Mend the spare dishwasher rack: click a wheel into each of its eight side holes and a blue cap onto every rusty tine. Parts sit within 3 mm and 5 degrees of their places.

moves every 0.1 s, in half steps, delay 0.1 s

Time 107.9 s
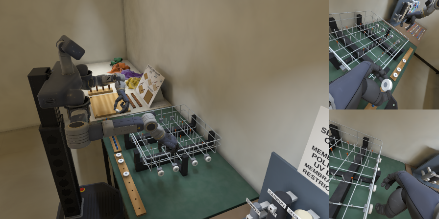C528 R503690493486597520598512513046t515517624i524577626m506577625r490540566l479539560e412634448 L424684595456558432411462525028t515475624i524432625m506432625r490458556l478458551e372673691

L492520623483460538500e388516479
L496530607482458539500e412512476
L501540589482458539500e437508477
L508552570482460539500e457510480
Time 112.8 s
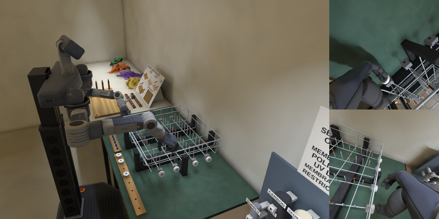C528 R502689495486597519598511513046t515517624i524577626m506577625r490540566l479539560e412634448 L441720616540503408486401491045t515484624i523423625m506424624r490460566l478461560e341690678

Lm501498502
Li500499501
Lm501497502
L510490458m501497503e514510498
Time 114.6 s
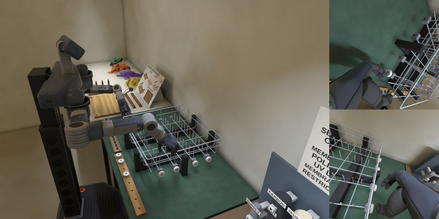C528 R502689493486597519598511513046t515517624i524577626m506577625r490540566l479539560e412634448 L432708628520503402466407490047t515484624i524422626m506421626r490460566l478461560e334684678

L473430500518544461500e513480520
L475436491517544460500e519480520
L478442477517544460500
L481450463518544461500
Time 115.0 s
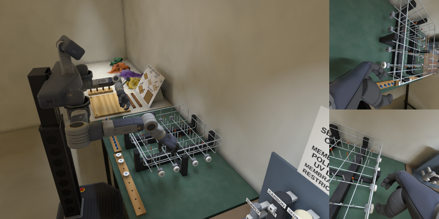C528 R503690493486597520598512513046t515517624i524577626m506577625r490540566l479539560e412634448 L425692628486518403434425496047t515484624i524423626m506422626r490460566l478461560e337679683

L488462443517542462500
L494470426517542462500
L499478408518544461500e578496525
L502486394518542461500e600488525
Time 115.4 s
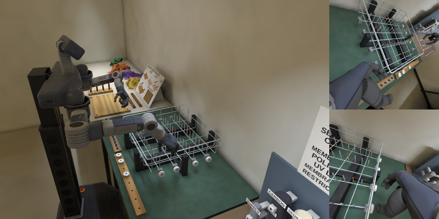C528 R503690493486597519598511513046t515517624i524577626m506577625r490540566l479539560e412634448 L422685618466536413417445510047t515484624i524423626m506422626r490460566l478461560e346679686

L506496380517540462500e622486520
L509502372515538464500e646484506
L512510369514536468500e665474489
L513514367514534468500e672468465
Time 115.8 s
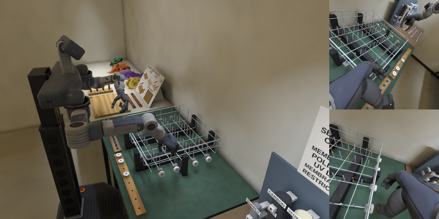C528 R503690493486597519598512513046t515517624i524577626m506577625r490540566l479539560e412634448 L422685592454559433411467532047t515484624i524423626m506422626r490460566l478461560e373675690

L514520369514534468500e672466438
L513524370514534468500e660464416
L513530370514534465500e644466393
L513536373517536462500e625470375
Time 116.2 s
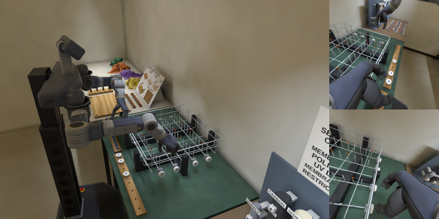C528 R503690493486597519598512513046t515517624i524577626m506577625r490540566l479539560e412634448 L425689564454576454418483554047t515484624i524423626m506422626r490460566l479461560e411668677

L512546384517540462500e596474375
L512558399517540460500e569480381
L510574423517540460500e545494398
L509588445518540461500e528502422
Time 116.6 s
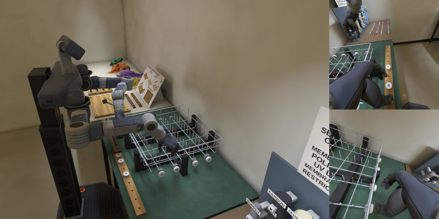C528 R503690493486597520598512513046t515517624i524577626m506577625r490540566l479539560e412634448 L429702536471594480439498579047t515484624i524423626m506422626r490460566l479461560e435661644

L512600466517540462500e515510437
L515604478515536464500e509514451
L516588491512528472500
L514566500508518482500
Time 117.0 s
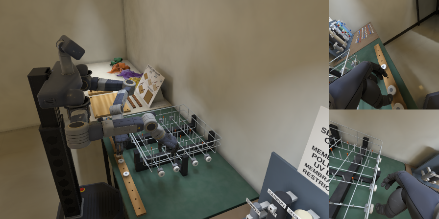C528 R503690493486597519598512513046t515517624i524577626m506577625r490540566l479539560e412634448 L431721530491600496462500592047t515484624i524423626m506422626r490460566l479461560e437663634

L508536503503508489500
hold
L498500504500500500500
L497498503
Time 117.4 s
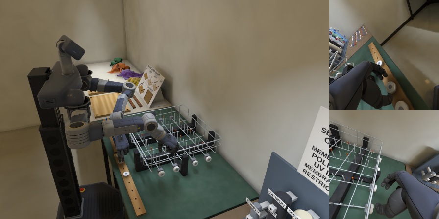C528 R503690493486597520598512513046t515517624i524577626m506577625r490540566l479539560e412634448 L434730529501600500470500595047t515484624i524423626m506422626r490460566l479461560e437666631

L499498501
L499500501
L499510501
L497520500t500496500i499506499m500505499
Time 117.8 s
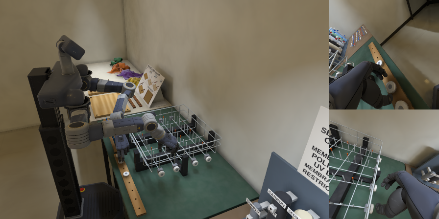C528 R503690493486597520598512513046t515517624i524577626m506577625r490540566l479539560e412634448 L434731530500600500470500595047t515484624i524423626m506422626r490460566l479461560e437666631

L496526501t500495500m500506499
L497526503i500506500
L499520501t500496500i500504500m500505500e499506496
L497514500t500496500i500504500m500504500
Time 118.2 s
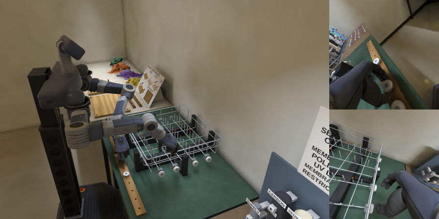C528 R503690493486597520598512513046t515517624i524577626m506577625r490540566l479539560e412634448 L434736530500600501470499595036t515480624i524429625m506428625r490460566l479461560e436669631

L499506501t500496500i500505500m500504500
Lt500496500i500504500m500504500
Lt500499500i500499500m500499500
Lt501493498i499502499m500502499r500500499l500500499
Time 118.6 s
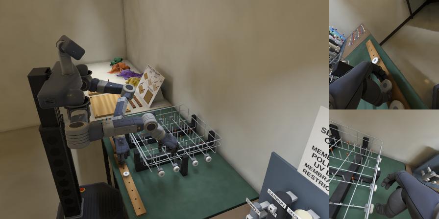C528 R503690493486597520598512513046t515517624i524577626m506577625r490540566l479539560e412634448 L434738529500600500470500595030t515477625i524433626m506432625r490460566l479461560e436669631

Lt501487497i499505498m500505498r500500497l501500497
L499496501t501485496i499508498m500507498
L496480501m500507498r500500497
L494458500499498501500t501486497m500507498r500500497l501500498
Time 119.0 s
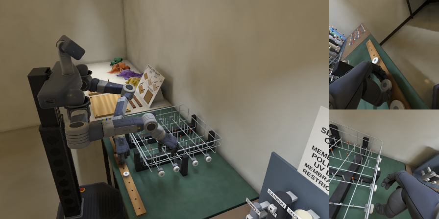C528 R503690493486597520598512513046t515517624i524577626m506577625r490540566l479539560e412634448 L434736530500600500470500595028t515475624i524432625m506432625r490460563l479461557e436668631

L493438504496492507500i499508498l501500498
L491420508494486514500r500500497l500500498e505468520
L488402517491476522500l500500498e502466534
L488394525486466529500r500499497l500500498e496474548
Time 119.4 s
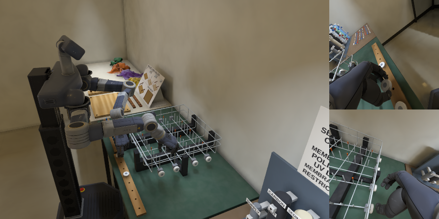C528 R503690493486597520598512513046t515517624i524577626m506577625r490540566l479539560e412634448 L432722530492600496462501593028t515475624i524433625m506432625r490460560l479461555e437664634

L487400539482460536500e485488563
L488412555482458539500l500499498e475498576
L493426578480456540500e456510596
L495438600480456540500r499499499e432520615
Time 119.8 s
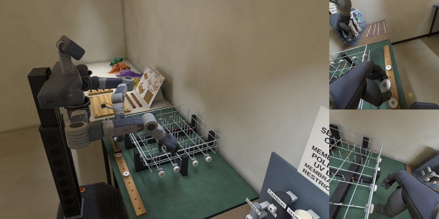C528 R503690493486597520598512513046t515517624i524577626m506577625r490540566l479539560e412634448 L430700540470593477436498577028t515475624i524433625m506432625r490459558l479460552e434661648

L496450619482458539500e407528623
L497462629483460538500r500499499l500499499e383532618
L498470633485462536500e363534606
L500476634485464533500e351534584
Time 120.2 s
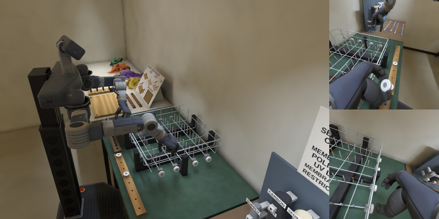C528 R503690493486597520598512513046t515517624i524577626m506577625r490540566l479539560e412634448 L429689569455574450415483550028t515475624i524433625m506432625r490458556l478459551e405668680

L501480636485466533500r500498499l500499500e349532561
L502484637486468532500e356528539
L504490639485466531500e365522519
L507498639483464535500e382516506
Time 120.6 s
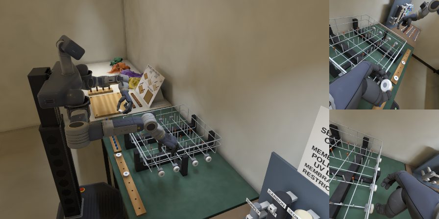C528 R503690493486597520598512513046t515517624i524577626m506577625r490540566l479539560e412634448 L430684598456556430411466529028t515475624i524433625m506432625r490457556l478458551e373675690

L511506635483462538500e407512497
L514516626482458539500e424508492
L519528611480456540500e444504492
L524538596480456540500
